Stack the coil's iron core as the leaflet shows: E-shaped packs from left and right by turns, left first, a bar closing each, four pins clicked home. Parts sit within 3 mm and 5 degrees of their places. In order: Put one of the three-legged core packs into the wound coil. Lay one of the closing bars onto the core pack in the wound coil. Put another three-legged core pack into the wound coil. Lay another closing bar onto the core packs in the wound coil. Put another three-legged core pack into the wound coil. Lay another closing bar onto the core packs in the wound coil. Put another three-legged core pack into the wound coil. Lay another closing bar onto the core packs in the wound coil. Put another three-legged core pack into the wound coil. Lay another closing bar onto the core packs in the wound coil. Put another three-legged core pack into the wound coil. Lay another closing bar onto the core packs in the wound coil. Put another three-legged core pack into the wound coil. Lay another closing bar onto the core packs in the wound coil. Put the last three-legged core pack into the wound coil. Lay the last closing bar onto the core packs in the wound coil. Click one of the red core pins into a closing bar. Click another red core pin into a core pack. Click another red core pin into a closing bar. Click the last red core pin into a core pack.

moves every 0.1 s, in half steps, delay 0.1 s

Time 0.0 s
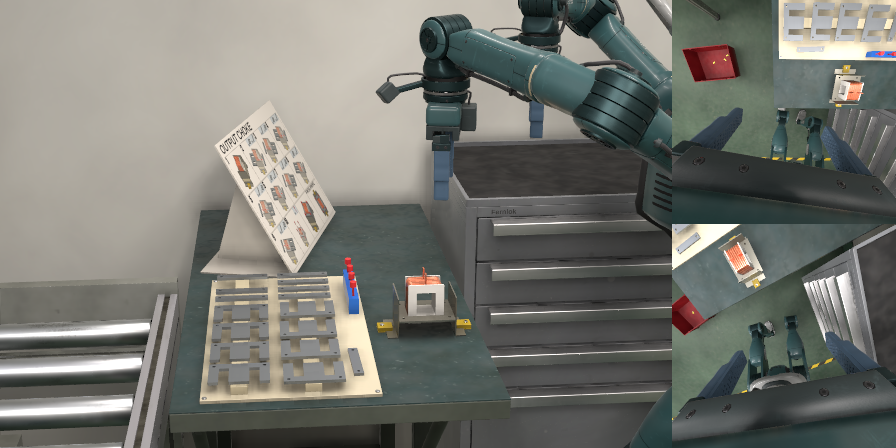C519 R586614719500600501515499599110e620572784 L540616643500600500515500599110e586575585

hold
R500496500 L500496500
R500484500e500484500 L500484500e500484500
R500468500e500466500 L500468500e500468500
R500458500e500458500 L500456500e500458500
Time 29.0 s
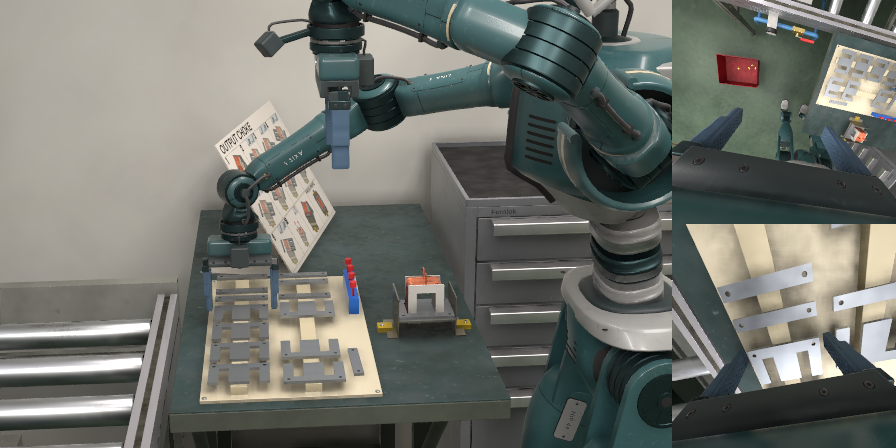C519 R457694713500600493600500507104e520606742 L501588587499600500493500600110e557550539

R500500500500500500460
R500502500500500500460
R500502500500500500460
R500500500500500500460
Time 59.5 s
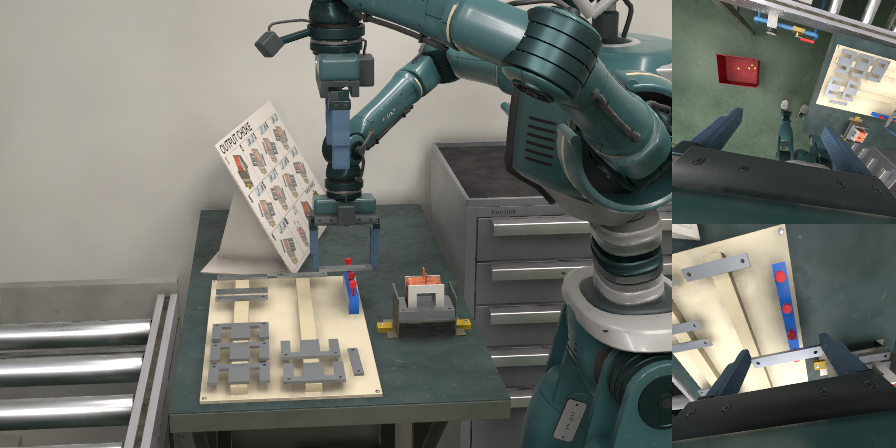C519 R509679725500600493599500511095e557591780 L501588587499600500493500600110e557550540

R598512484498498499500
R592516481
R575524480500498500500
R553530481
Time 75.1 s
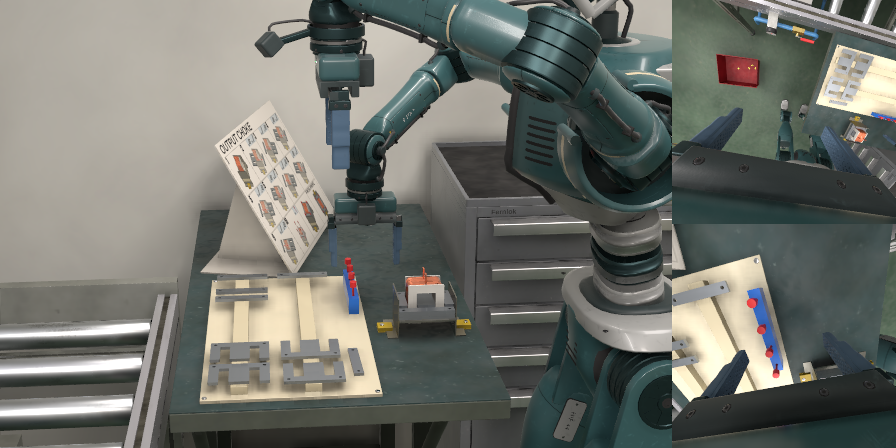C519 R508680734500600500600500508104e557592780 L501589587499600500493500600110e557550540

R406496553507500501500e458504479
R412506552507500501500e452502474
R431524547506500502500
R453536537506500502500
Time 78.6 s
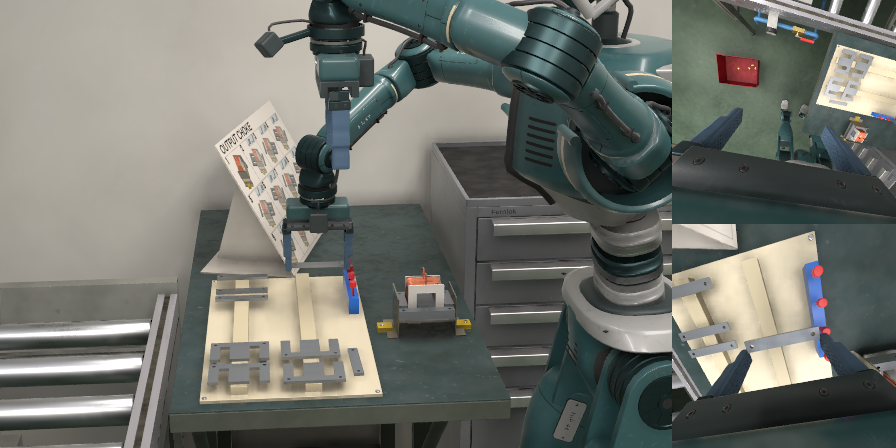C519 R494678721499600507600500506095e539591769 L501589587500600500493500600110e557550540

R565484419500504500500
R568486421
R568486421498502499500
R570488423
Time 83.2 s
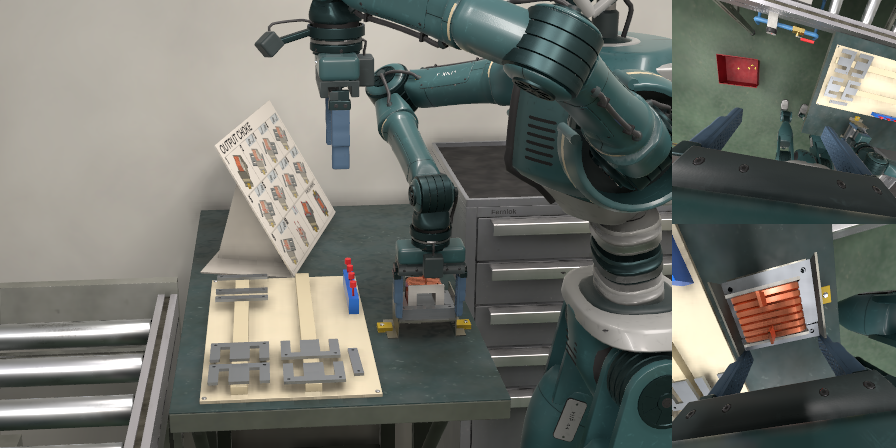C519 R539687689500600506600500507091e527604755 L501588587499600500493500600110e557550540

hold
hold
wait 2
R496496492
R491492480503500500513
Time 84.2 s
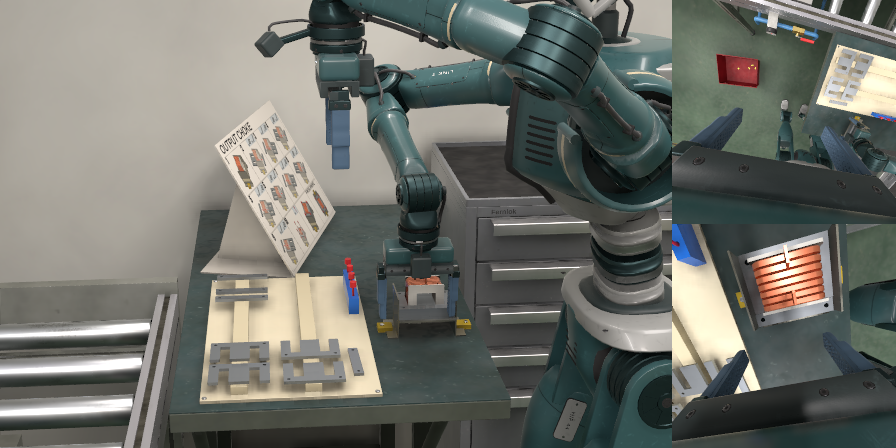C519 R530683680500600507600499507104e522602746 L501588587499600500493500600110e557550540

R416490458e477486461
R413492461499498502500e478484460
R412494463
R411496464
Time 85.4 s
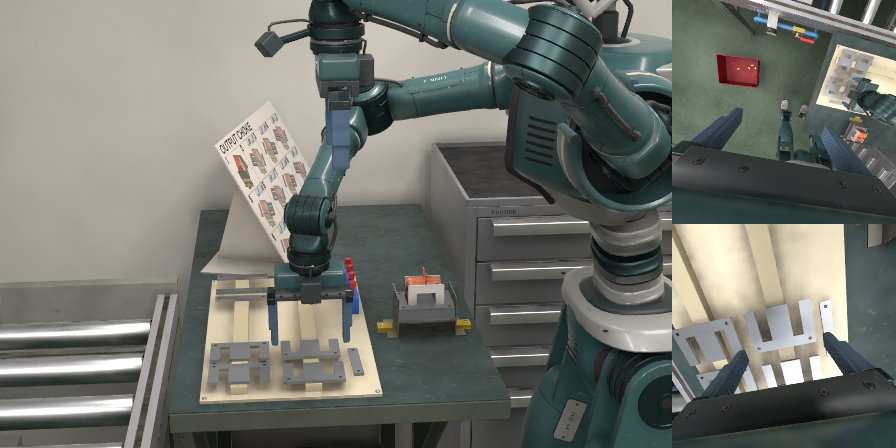C519 R490688663500600507600500508104e514604725 L501588587499600500493500600110e557550540

hold
hold
R500500500
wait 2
R501514498
R501526498500502500500
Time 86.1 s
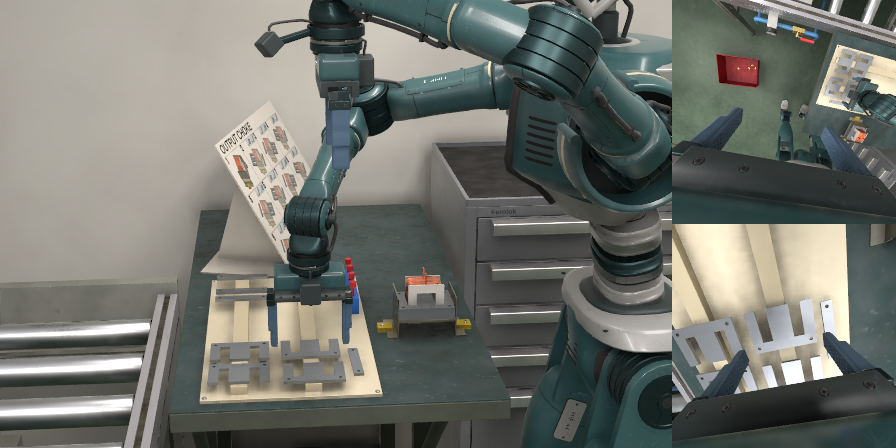C519 R489688663499600507600500508104e514605724 L501588587499600500493500600110e557550540

R501528498
R498520499
R500512500
R501506498
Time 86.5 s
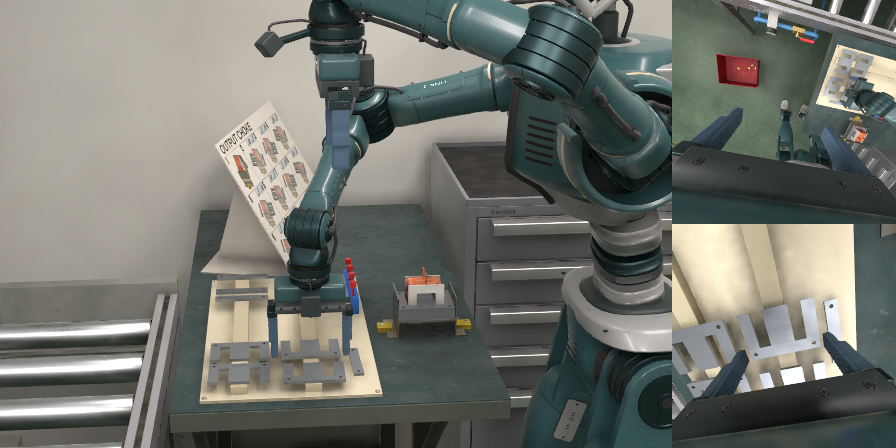C519 R490693662499600507600500507104e514607723 L501588587499600500493500600110e557550540

hold
R500500500
R499500502500500500460
R499500502500500500460
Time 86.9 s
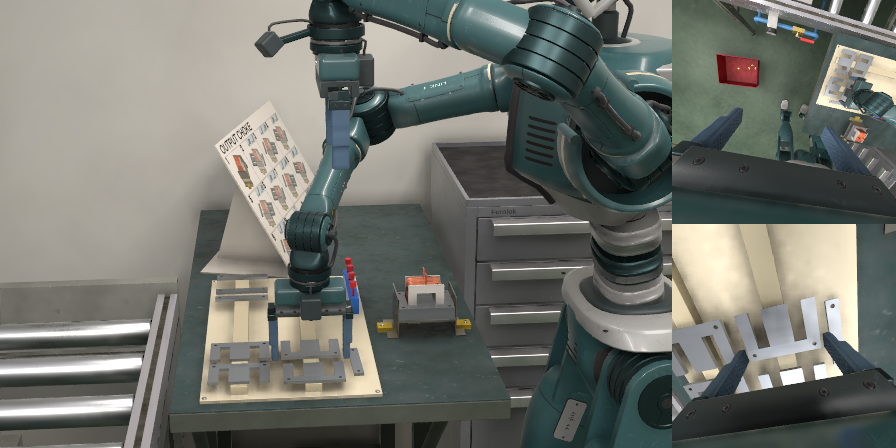C519 R490694662499600507600500507102e514608723 L501588587499600500493500600110e557550540

R500500500500500500460
R500500500500500500490
R500498500500500500490
R504488501500500500490
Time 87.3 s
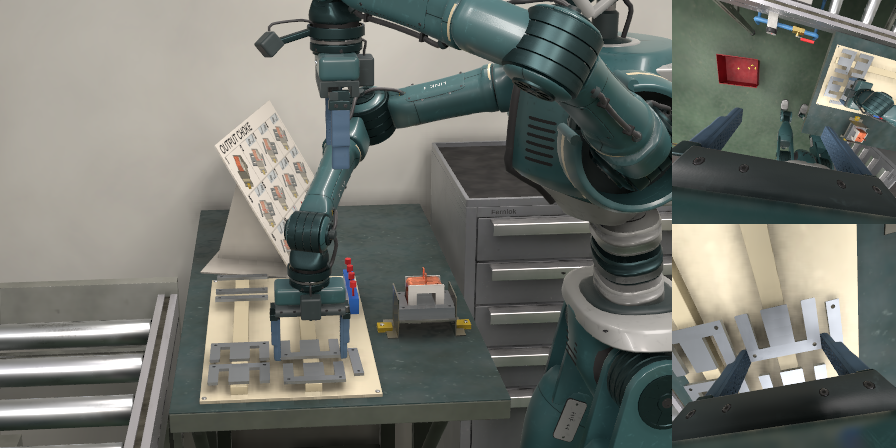C519 R490694662499600507600500507096e514608723 L501588587499600500493500600110e557550540

R512476502
R529466505
R551462510
R574466516
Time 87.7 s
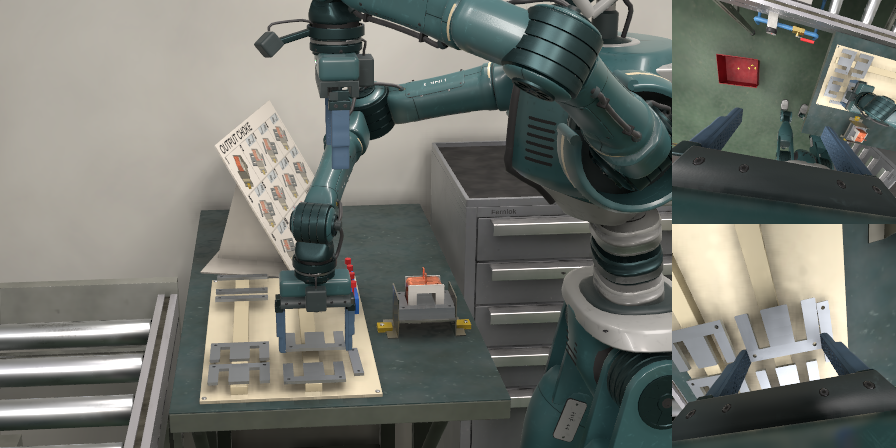C519 R494688663499600507600500507096e514604728 L501588587500600500493500600110e557550540

R593474521
R601482522e508486532
R602488523
R604492524
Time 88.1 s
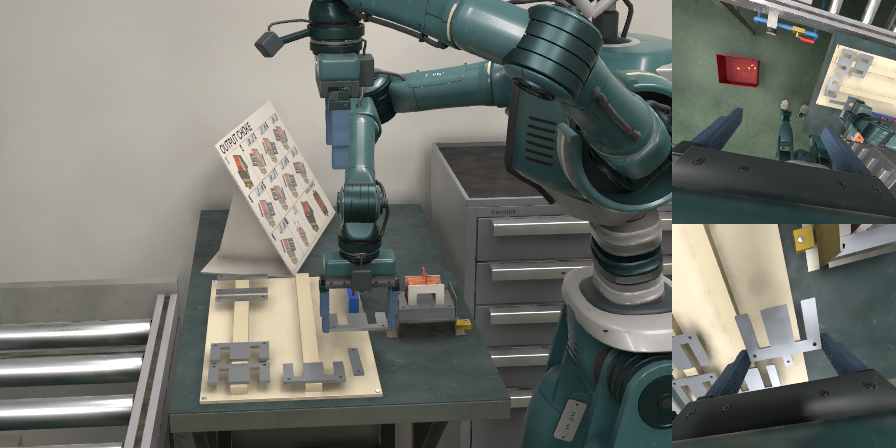C519 R515683668499600507600501507096e516601736 L501588587500600500493500600110e557550540

R601496524
R585502525
R567506525
R544510522
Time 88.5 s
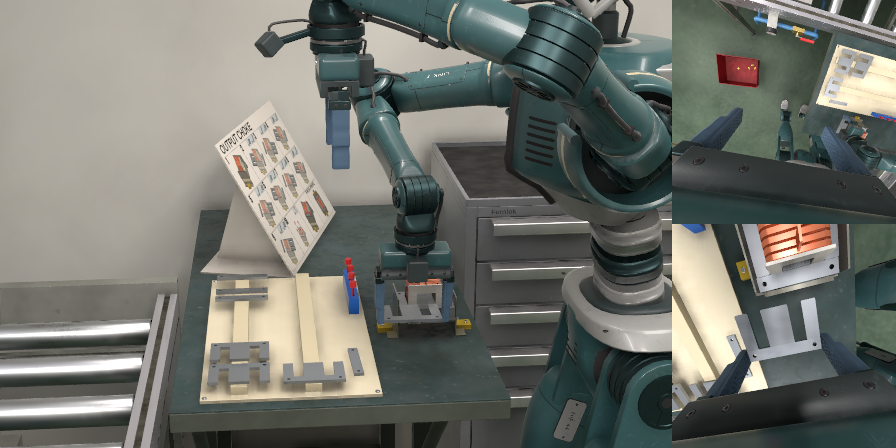C519 R535683673499600506600500507096e519604740 L501588587500600500493500600110e557550540

R524510514
R511506509
R503500503
hold
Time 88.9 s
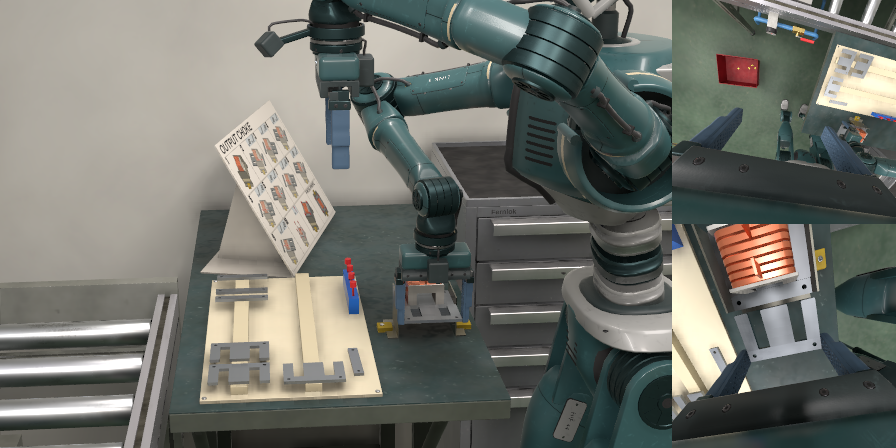C519 R540684676500600507600500507096e520605741 L501588587499600500493500600110e557550540

hold
R498502509
R497504516
R499502520
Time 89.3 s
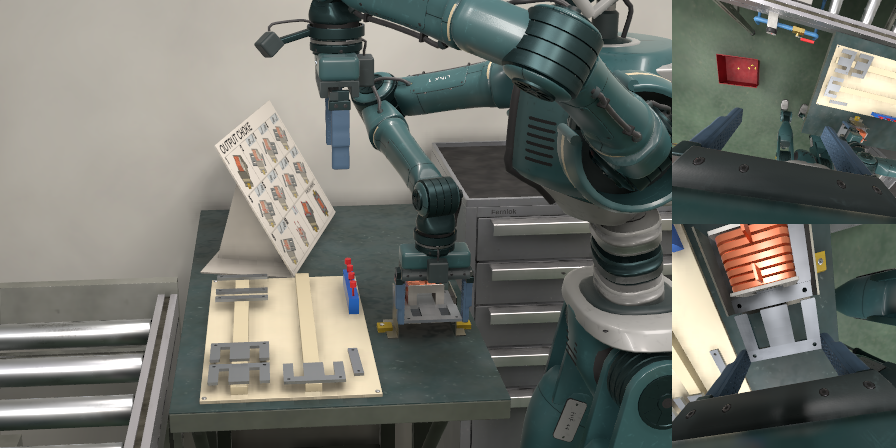C519 R540685678500600507600500507096e520605743 L501588587499600500493500600110e557550540

R498500522
R498500522e508488519
R498498524
R498498532
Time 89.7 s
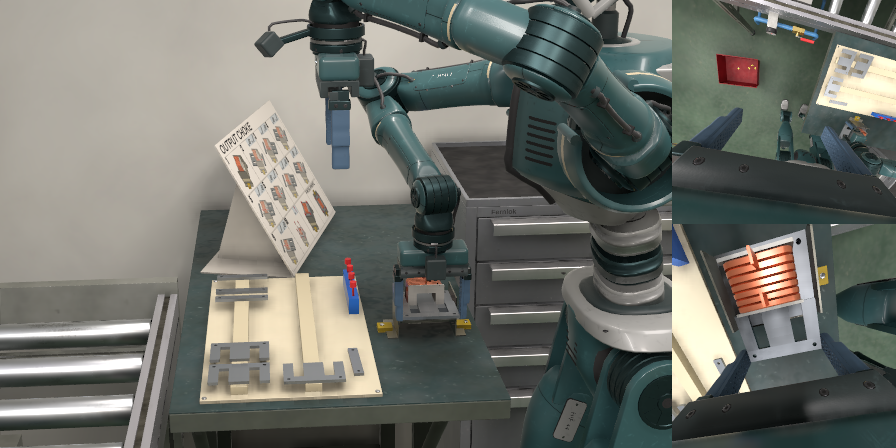C519 R540685683500600506600500507096e523603748 L501588587499600500493500600110e557550540

R498500537
R499500527
R498500512500498500510
R500500503500500500505
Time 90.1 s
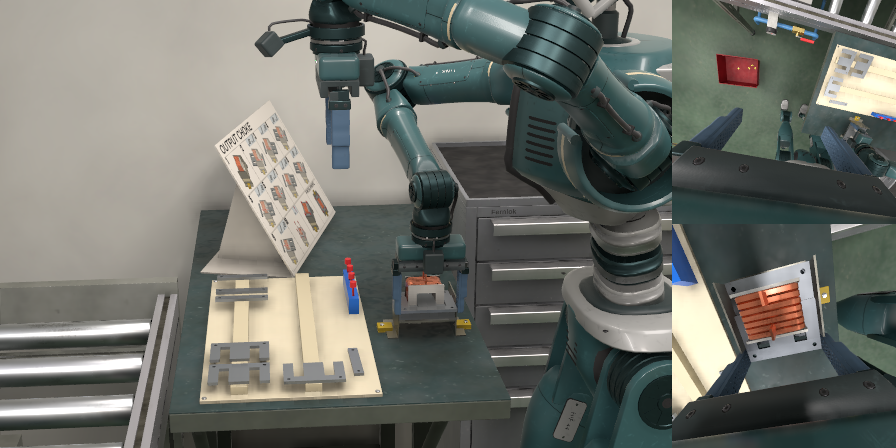C519 R539685689500600506600500508101e526602754 L501588587499600500493500600110e557550540

hold
hold
R500500497
R501500480
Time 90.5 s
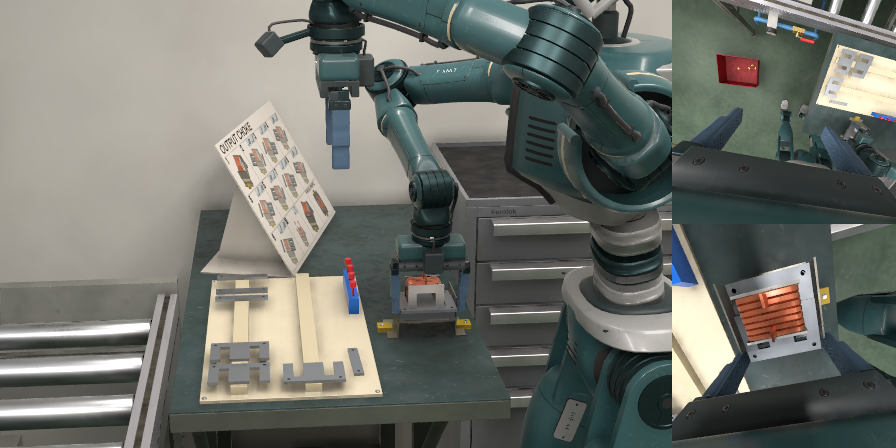C519 R539685689500600506600500507101e526602754 L501588587499600500493500600110e557550540

R502500466
R503502474
R500504490
hold
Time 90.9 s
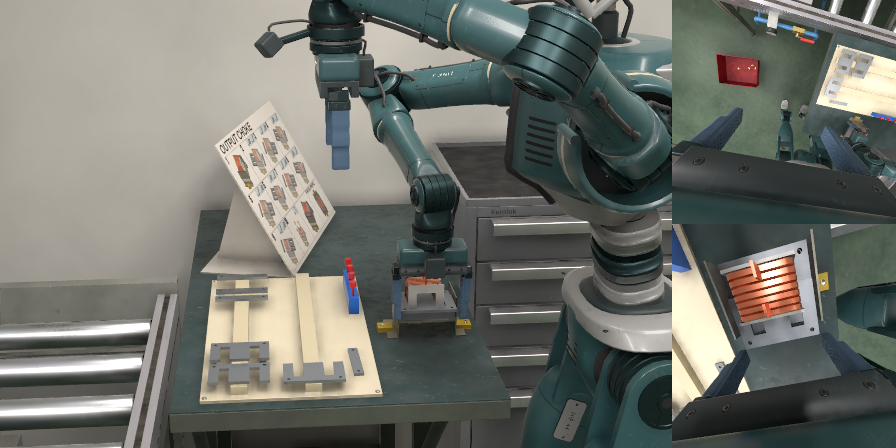C519 R540685684500600506600500507101e523604749 L501588587499600500493500600110e557550540

hold
R500500500500500500490
hold
hold
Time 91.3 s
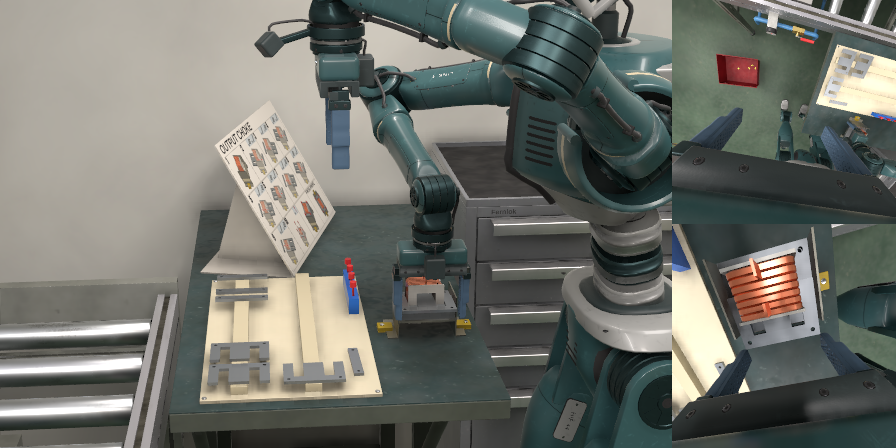C519 R540685684500600506600500507091e523604749 L501588587499600500493500600110e557550540

hold
R500500503
R499500514
R498500524
R500500526
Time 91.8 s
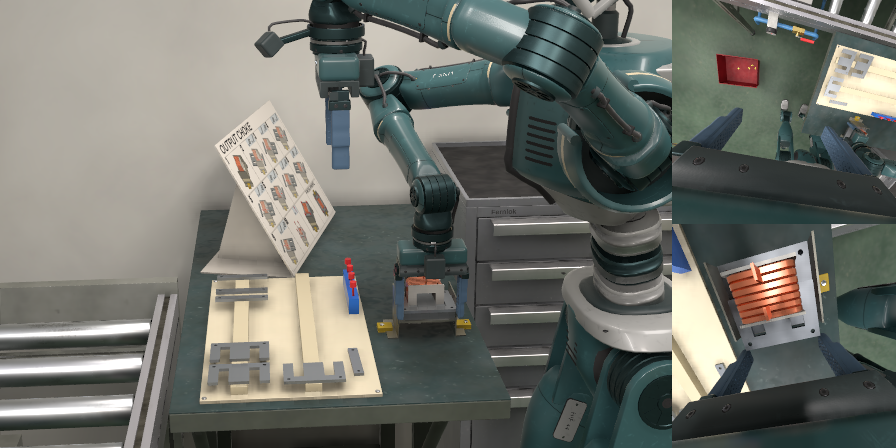C519 R539685686500600506600500507091e525603752 L501588587499600500493500600110e557550540

R499500520
hold
R499500504
hold
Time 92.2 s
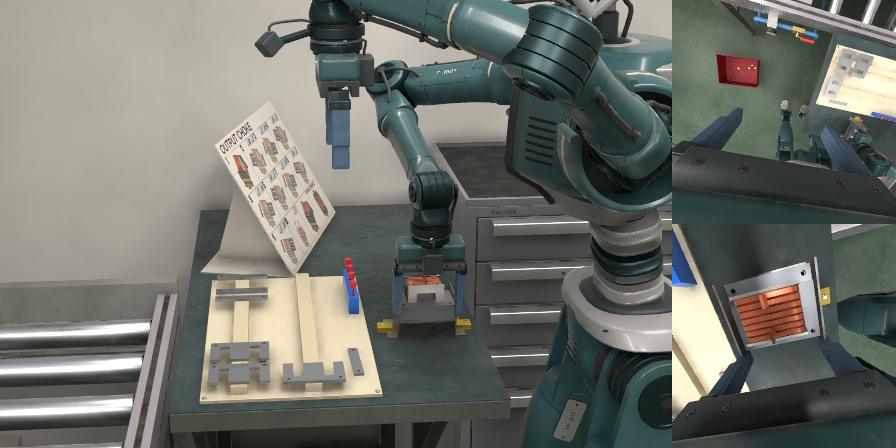C519 R539685689500600506600500507091e527602754 L501588587499600500493500600110e557550540

hold
hold
R495492493
R487482484503500500513e483484483
R471468485500500500500e487472487
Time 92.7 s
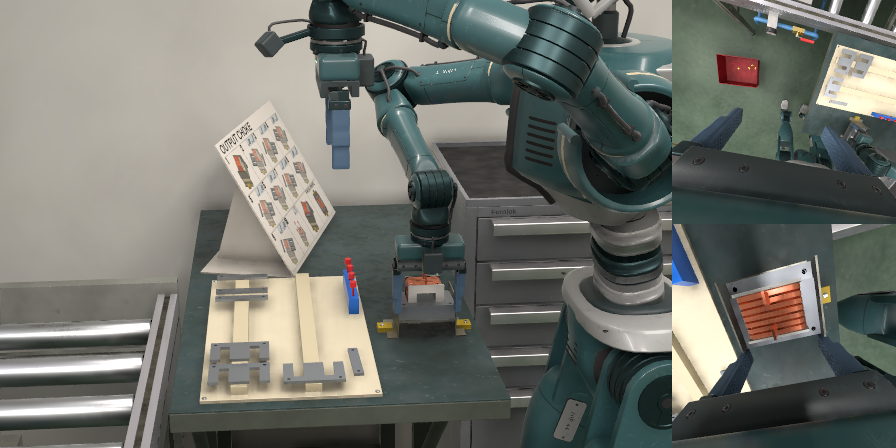C519 R538684688500600507600500507093e525601753 L501588587499600500493500600110e557550540

R453460491
R435460507496500499500
R421464521
R414474536496500499500
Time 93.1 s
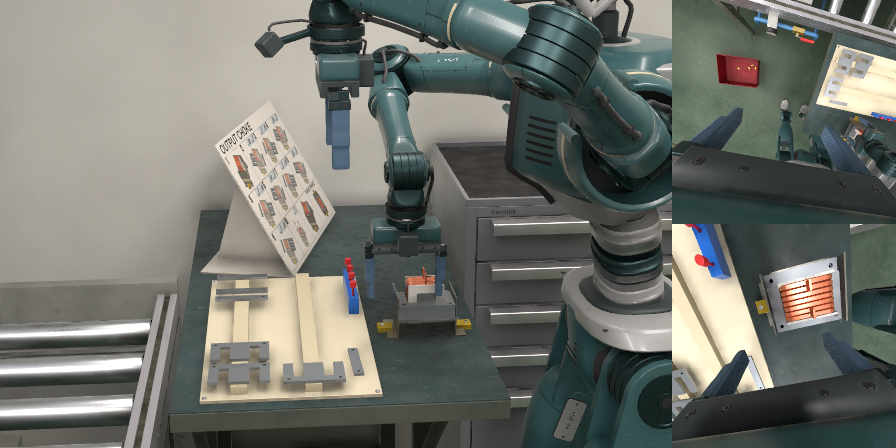C519 R524675689500600505600500507104e527593757 L501588587499600500493500600110e557550540

R414484546
R416492553496500502500
R418498555496498502500
R420502559497498500500e514494514
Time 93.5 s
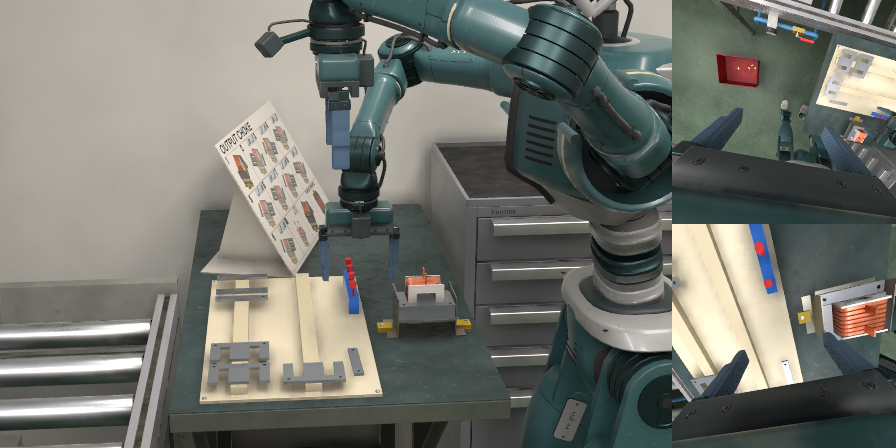C519 R505673700500600501600500508104e533591764 L501588587499600500493500600110e557550540

R420506559497500500500e510492510
R421508560497500500500
R421508560497500500500
R422510558497500500500
